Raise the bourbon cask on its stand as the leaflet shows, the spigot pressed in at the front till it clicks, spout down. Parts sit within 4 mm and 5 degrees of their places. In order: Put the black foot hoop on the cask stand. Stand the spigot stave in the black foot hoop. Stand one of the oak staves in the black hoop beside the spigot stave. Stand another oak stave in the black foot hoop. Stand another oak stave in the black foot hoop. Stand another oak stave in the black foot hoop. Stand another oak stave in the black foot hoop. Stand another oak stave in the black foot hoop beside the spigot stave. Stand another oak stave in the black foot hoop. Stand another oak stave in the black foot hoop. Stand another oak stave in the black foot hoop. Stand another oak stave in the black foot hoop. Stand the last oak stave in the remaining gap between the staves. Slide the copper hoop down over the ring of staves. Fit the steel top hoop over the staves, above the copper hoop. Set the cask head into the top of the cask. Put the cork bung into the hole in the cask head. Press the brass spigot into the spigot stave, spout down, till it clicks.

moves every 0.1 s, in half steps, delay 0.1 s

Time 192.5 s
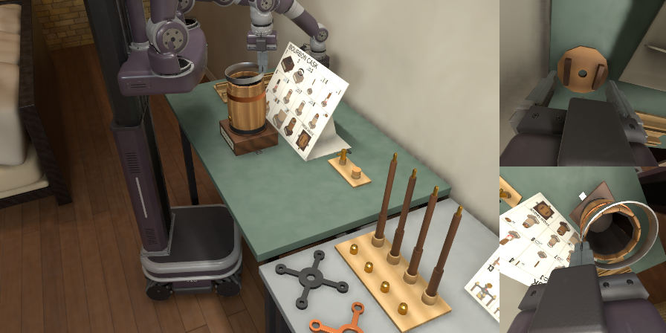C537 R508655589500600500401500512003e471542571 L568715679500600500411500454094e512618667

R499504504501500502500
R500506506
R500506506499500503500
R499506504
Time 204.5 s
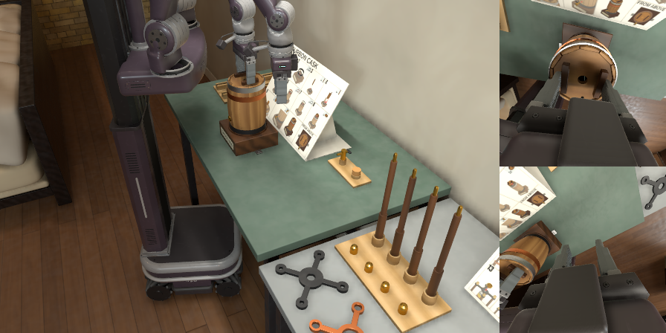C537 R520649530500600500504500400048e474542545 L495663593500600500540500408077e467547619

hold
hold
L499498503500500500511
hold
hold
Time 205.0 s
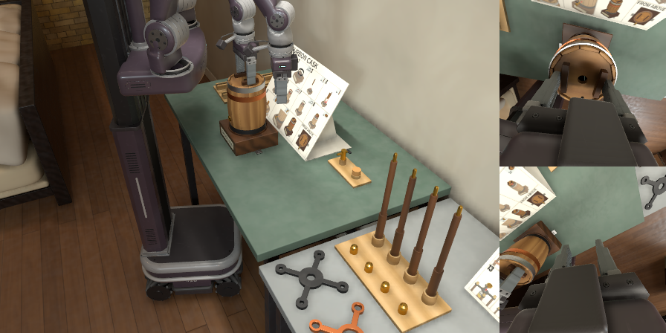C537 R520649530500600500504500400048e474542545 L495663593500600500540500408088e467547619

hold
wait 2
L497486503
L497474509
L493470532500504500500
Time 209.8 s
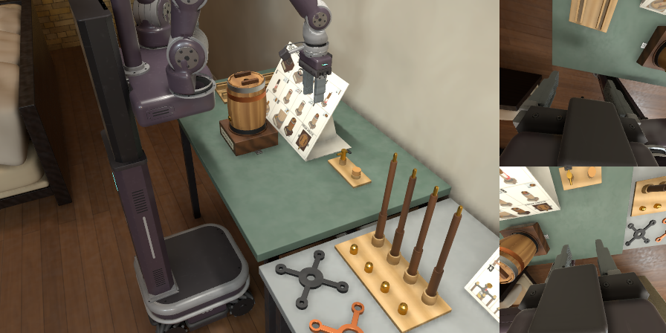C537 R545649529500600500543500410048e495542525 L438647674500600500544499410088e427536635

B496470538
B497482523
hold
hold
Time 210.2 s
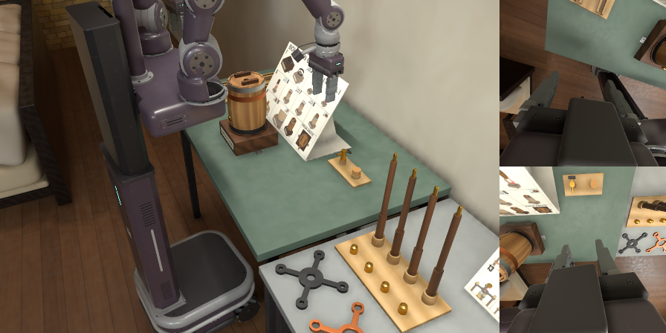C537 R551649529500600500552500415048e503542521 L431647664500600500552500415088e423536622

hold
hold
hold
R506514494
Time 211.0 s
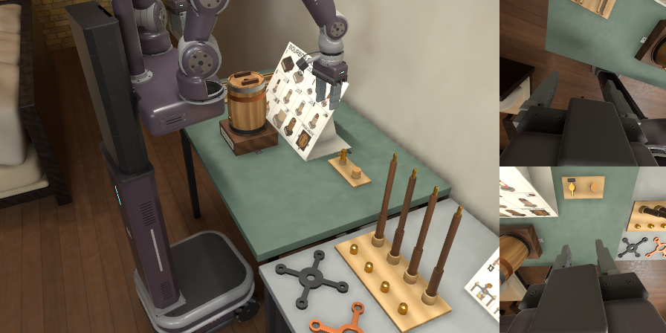C537 R555658530499600500554500416048e510546522 L430647665500600499552499414088e423536621

R556606497501490497500
R558610496501490497500
R558608496499490498500
R558608496499488496500
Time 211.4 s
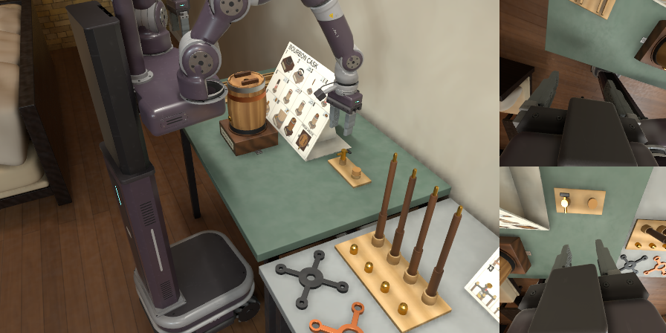C537 R567681529498600500560501420048e527564523 L431647665500600499552499414088e423536621

R556608497501488496500
R554602497501490497500
R547592497501492497500
R537568497501494496500
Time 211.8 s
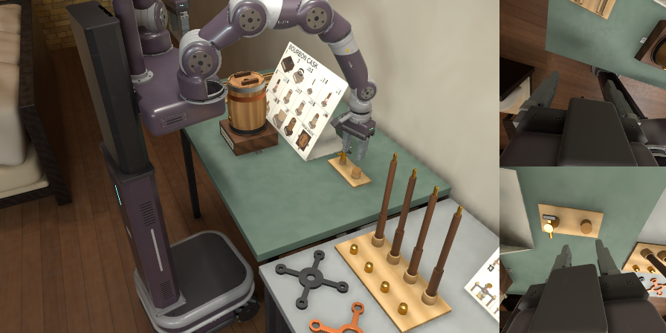C537 R579704529498600500566502425048e539587523 L431647665500600499552499414088e423536621

R523540499499496496500
R510518499
hold
R500498500501498497500
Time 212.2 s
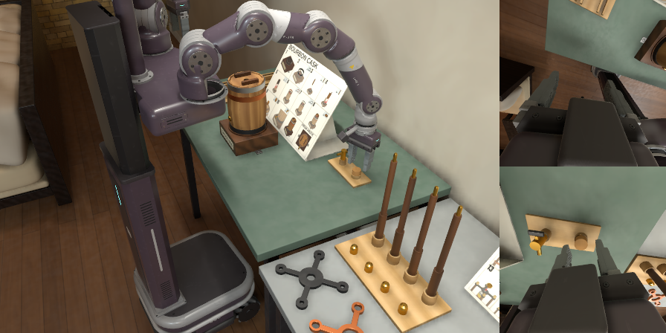C537 R583712529499600500568501427048e542599523 L431647665500600500552499414088e423536621

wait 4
R499498498
hold
R500498500
R500498500
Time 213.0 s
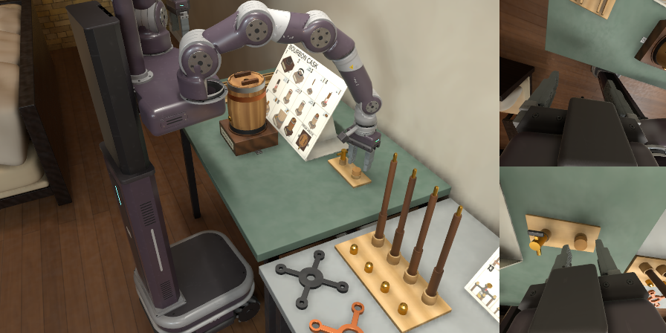C537 R584712529500600500569501427048e542599523 L431647665500600499552499414088e423536621

hold
hold
R494510500
R488524502499502498500
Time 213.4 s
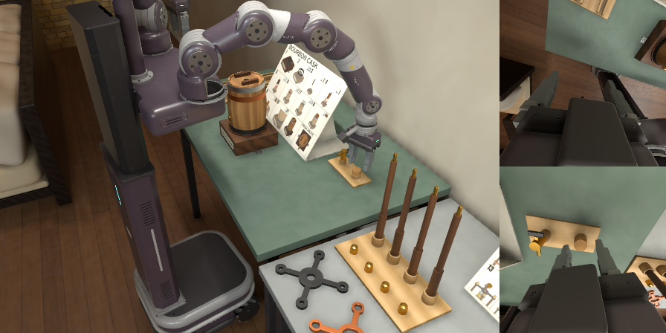C537 R584712529500600500569500427048e542599523 L431647665500600499552499414088e423536621

R490530501
R494530500
R498518501
hold
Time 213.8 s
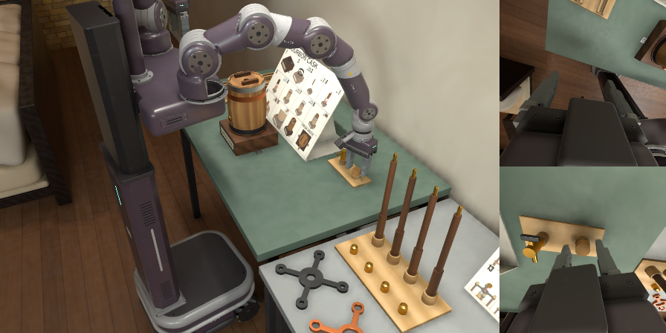C537 R582719529500600500568500427048e543603524 L431647665500600499552499414088e423536621

hold
R497498499500500500460
R499498498500500500460
R499498498500500500461
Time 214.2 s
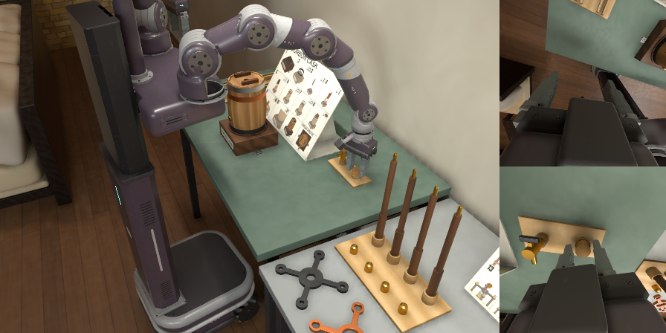C537 R582719529500600500568500427027e543604524 L431647665500600499552499414088e423536621

hold
hold
hold
R498482501
R496466501
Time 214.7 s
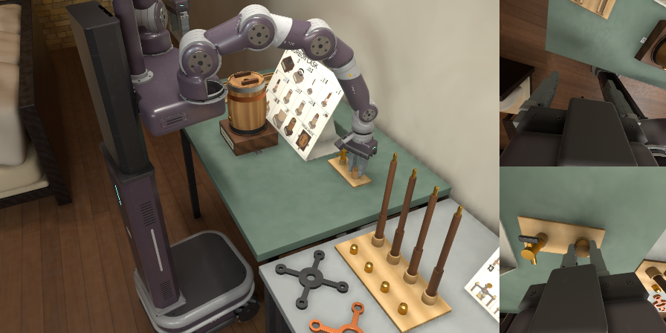C537 R582718529500600500568500427026e543603524 L431647665500600499552500414088e423536621

R489452506500498500500
R478442516500494500500
R457424531501488502500
R440410542499484503500
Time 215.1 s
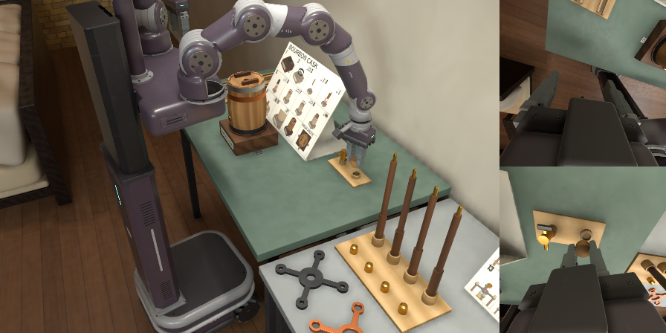C537 R579708531501600500570499429026e541594525 L431647665500600500552500414088e423536621

R429406552499482503500
R423408556501482502500
R420410557501480502500
R418414558501478504500
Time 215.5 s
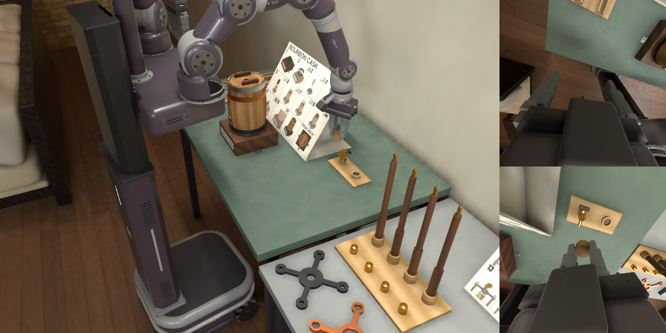C537 R565688542502600500579498438026e531574531 L431647665500600499552500414088e423536621

R416418560499478504500
R415420561499478504500
R413424564501478504500
R409428565501478504500
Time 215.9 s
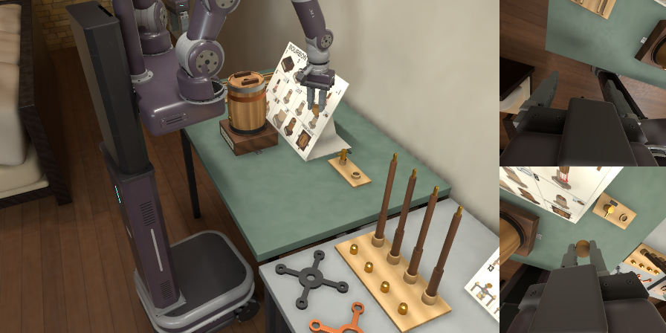C537 R548671555501600499588499452026e515557537 L431647665500600499552500414088e423536621

R408432567501476502500
R406436568501476502500
R402442569501476504500
R401450572501474504500
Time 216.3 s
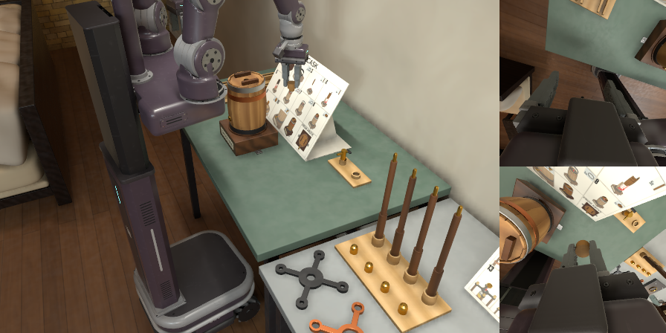C537 R528657570502600499594498467026e498546541 L431647665500600499552499414088e423536621

R400460574501474504500
R395472573501474504500
R399488572501474504500
R408502567501476504500
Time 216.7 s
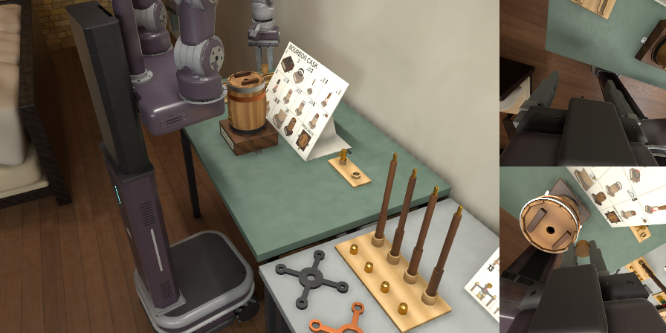C537 R507650585501600499599498486026e485541544 L430647665500600499552499414088e423536621

R430510550501482504500
R455512531503488501500
R479508513503494501500
hold
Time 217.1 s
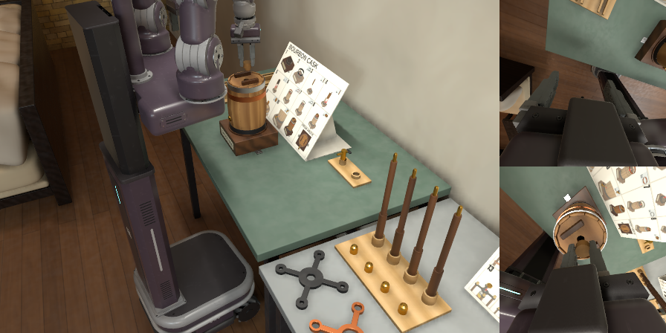C537 R495652595501600500600499497026e480543550 L430647665500600499552499414088e423536621

hold
hold
hold
hold
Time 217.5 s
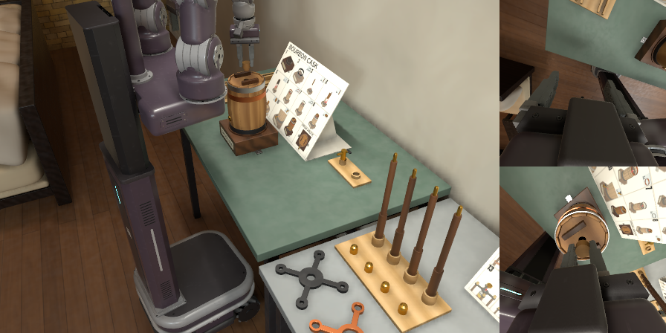C537 R494652595500600500600500498026e480543550 L430647665500600499552499414088e423536621

hold
R501498496
hold
R501500496
hold
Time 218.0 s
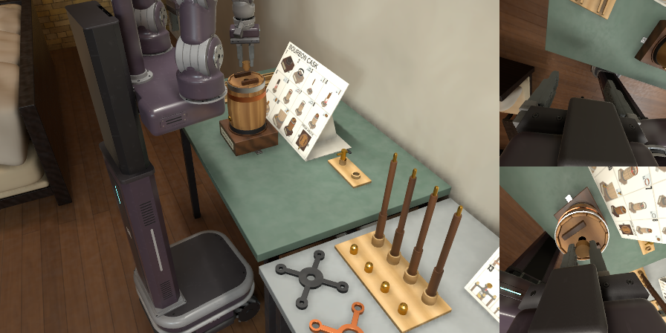C537 R494652595500600500600500498026e480543550 L430647665500600499552499414088e423536621

hold
hold
R499500496
R499504496
R500508494
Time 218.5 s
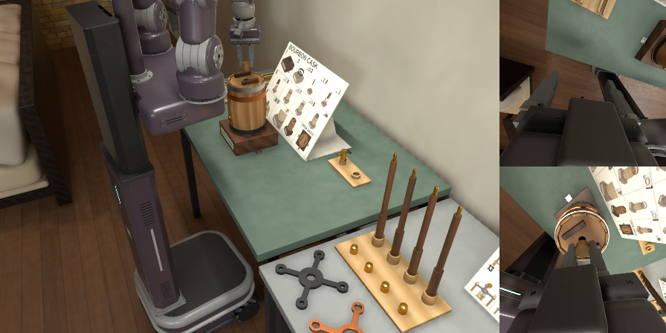C537 R494652595500600500600500498026e480543550 L430647665500600499552499414088e423536621

R500510494
R498510494
R498510494
R498510494
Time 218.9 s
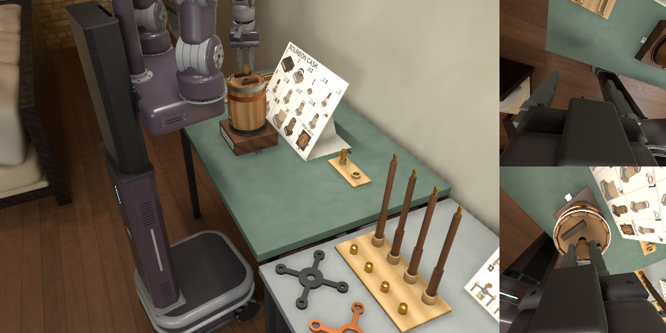C537 R494655594500600500600500498026e480544552 L430647665500600499552499414088e423536621

R498510494
R498508494
R500508494
R500510494
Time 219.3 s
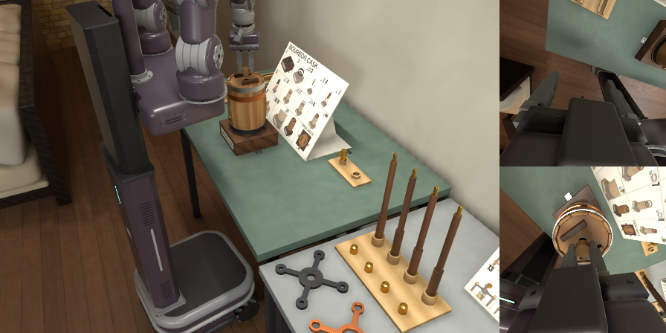C537 R494657593500600500600500498026e480545552 L430647665500600499552499414088e423536621

R498510494
R499510496
R499510496
R501510496
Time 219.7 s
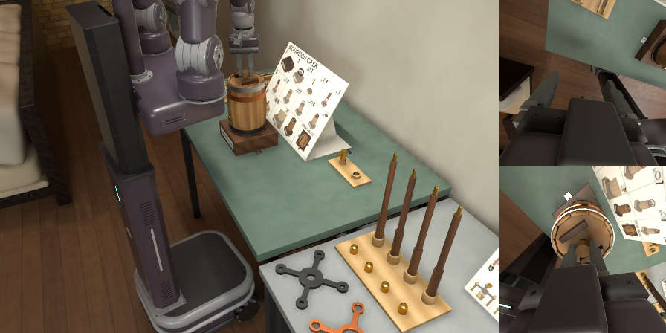C537 R494660593500600500600500498026e481546553 L430647665500600499552499414088e423536621

R501510496
R499510498
R499510498
R499510498
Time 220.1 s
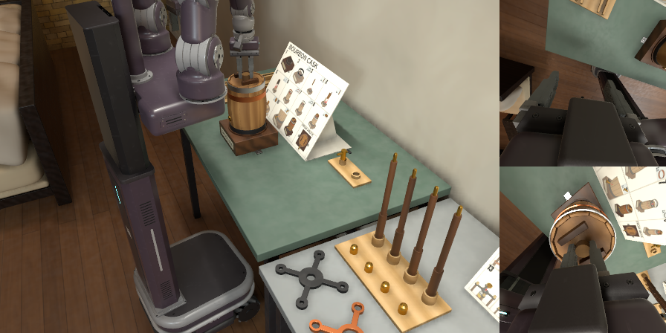C537 R494662593500600500600500498026e481547555 L430647665500600499552499414088e423536621

R501508497
R501508496
R499498498
hold
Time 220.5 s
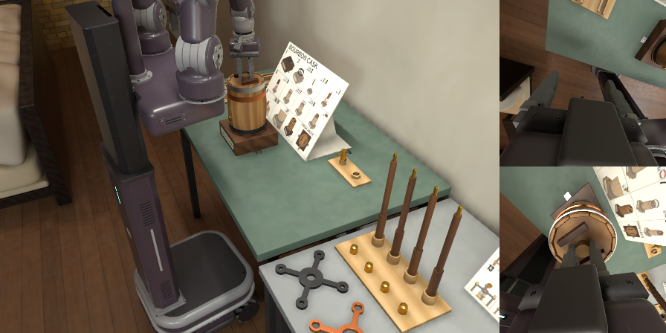C537 R494663593500600500600500498026e481548556 L430647665500600499552499414088e423536621

hold
hold
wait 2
R501498497500500500510
R501500497500500500508
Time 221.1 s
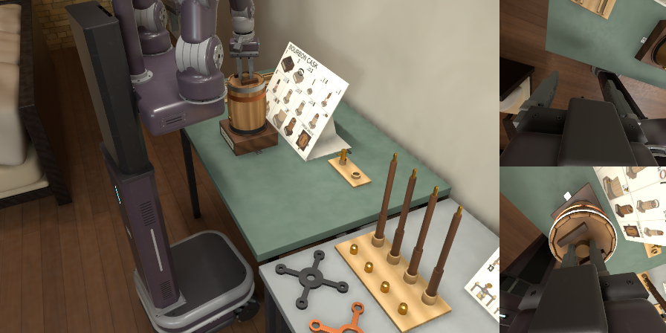C537 R494663593500600500600500498026e481548555 L430647665500600499552499414088e423536621

hold
hold
hold
hold
R499484496
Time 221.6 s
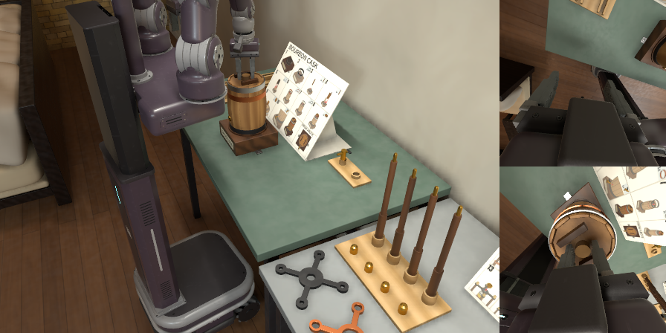C537 R494663593500600500600500498034e481548556 L430647665500600499552499414088e423536621

R503472495
R513466483
R528468464500502500500
R550470440500512500500
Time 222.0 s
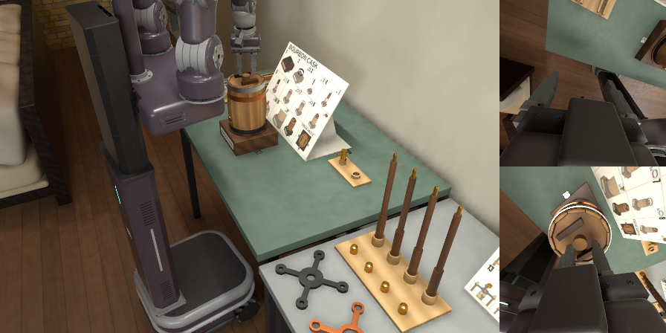C537 R496657591500600500600500498034e481545552 L430647665500600499552499414088e423536621

R569478419500526500504
R579492405498536501500
R584502402498542501500
R588508400497546499500
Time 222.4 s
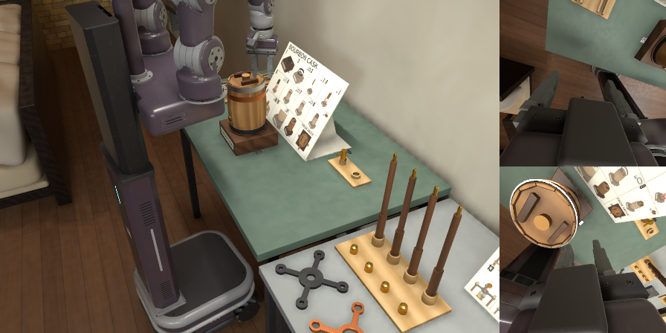C537 R510654574499600501597501478038e485541541 L430647665500600499552499414088e423536621

R588512402497548499505
R590520408497550499500
R596528413497550499500
R600538424494546500500
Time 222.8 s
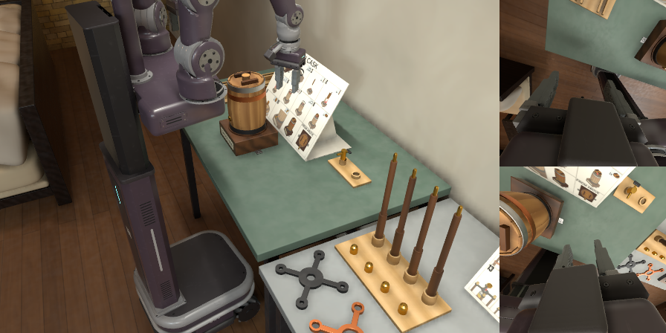C537 R529657555498600501584502445043e495542534 L430647665500600499552499414088e423536621

R602546432490544503500
R602554444490540507500
R602562452490538509500
R600572466490536509500
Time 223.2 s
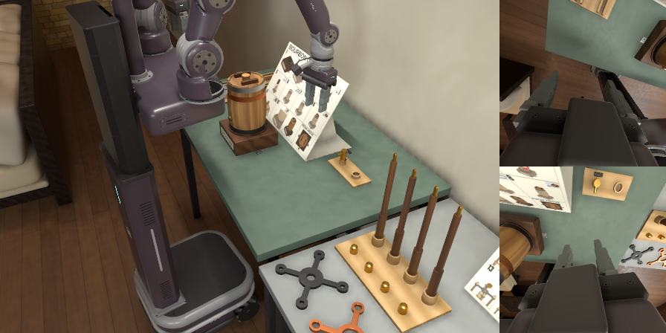C537 R550668542493600497563503423043e513552531 L431647665500600499552499414088e423536621

R595578476490534507500
R584588494490532507500
R571598513490526509500
R550602530492516509500
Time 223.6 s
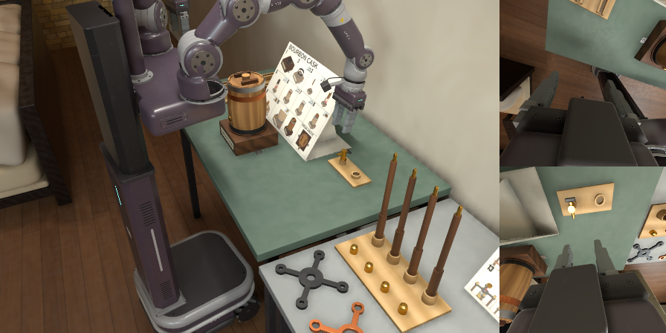C537 R570685539483598493543501410043e533573531 L431647665500600500552499414088e423536621

R528598541494506508500
R512574538497500505500
R504546526499500503500
R500520515e508522512 Le501502502
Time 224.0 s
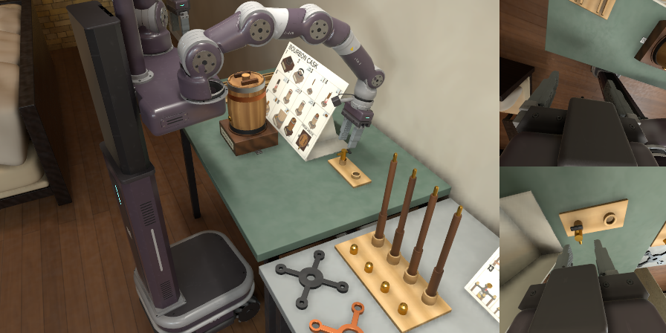C537 R576703547476596490539500408043e541598536 L431647665500600499552499414088e423536621

hold
hold
R499500498
hold
hold
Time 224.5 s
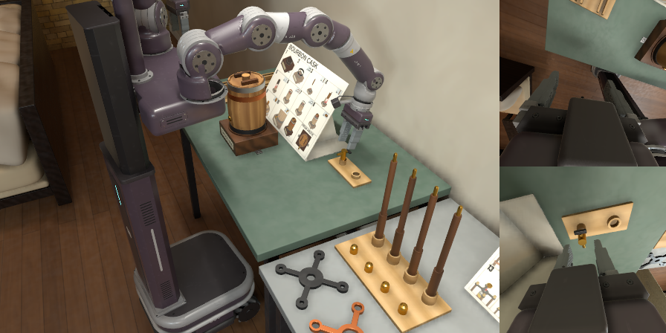C537 R576704548476596490538500408043e542601538 L431647665500600499552499414088e423536621

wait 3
R498498501
hold
hold
R497498499
hold
R497500499
R495508497500498500500
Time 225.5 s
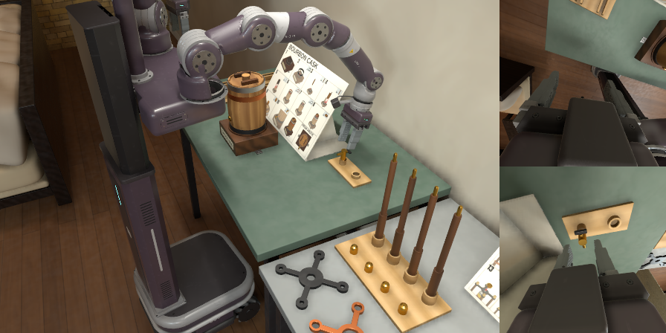C537 R576704548476597490538500408043e542601538 L431647665500600499552499414088e423536621

R492518496
R490530495
R487538494
R487536494
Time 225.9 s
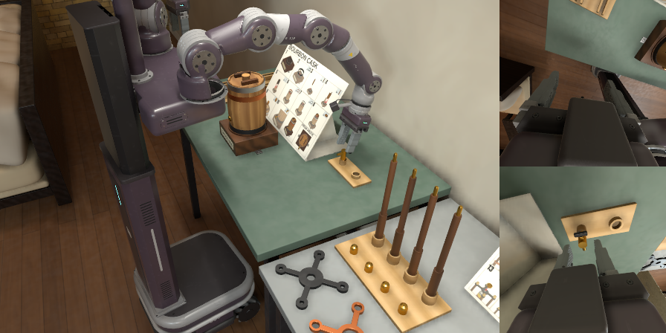C537 R574708548476596490539500408043e542604538 L431647665500600499552499414088e423536621

R492526496
R495514497
hold
hold
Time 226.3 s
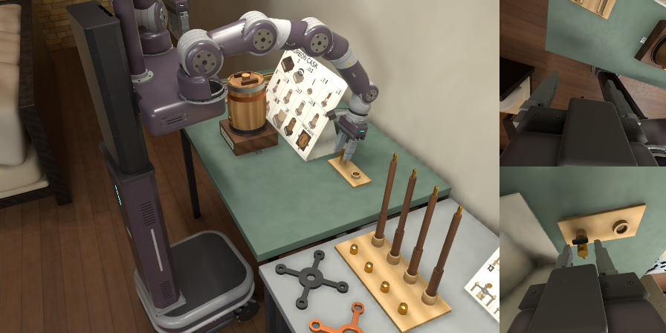C537 R573714547476596490539500408043e542608538 L431647665500600499552499414088e423536621

R497498499499498498460
R497498499499498498460
R499498498500500500460
R499498498500500500483
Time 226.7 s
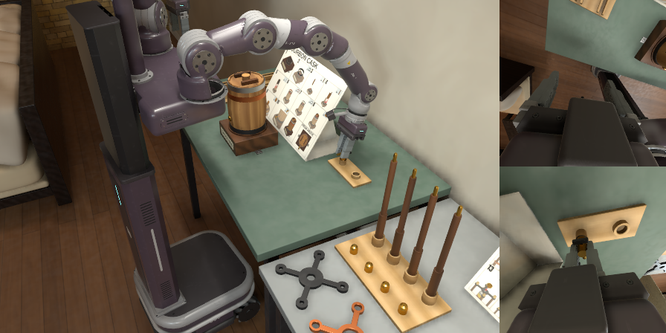C537 R573714547477597489540500408017e542608538 L431647665500600499552499414088e423536621

hold
hold
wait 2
R497478499
R499460498
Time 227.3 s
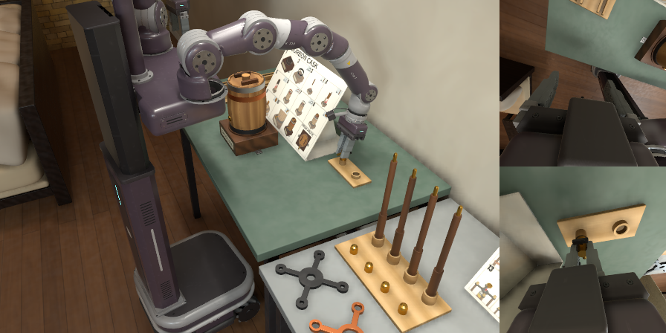C537 R573714547476597489540500408017e542608538 L431647665500600499552499414088e423536621

R498454488
R495458477
R493466466
R495474464501500502500
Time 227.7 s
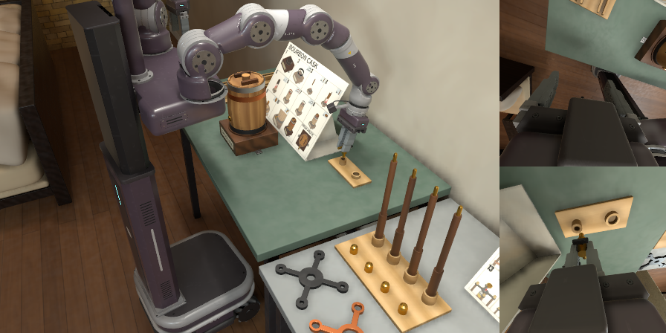C537 R572705544477597490540500408017e542599537 L431647665500600499552499414088e423536621

R496486474
hold
hold
hold
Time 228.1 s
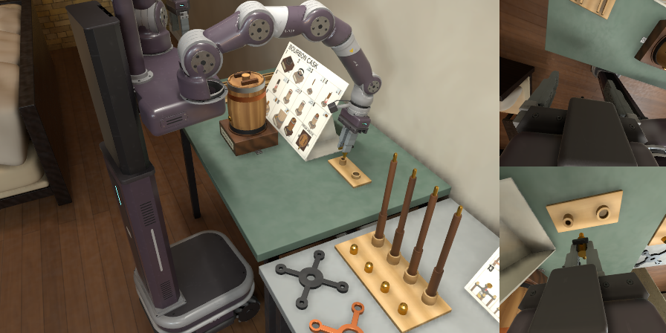C537 R572703539476597490540500408017e542595534 L431647665500600499552499414088e423536621

B497500500
B489501500
B477503500
R492494496 B464505500
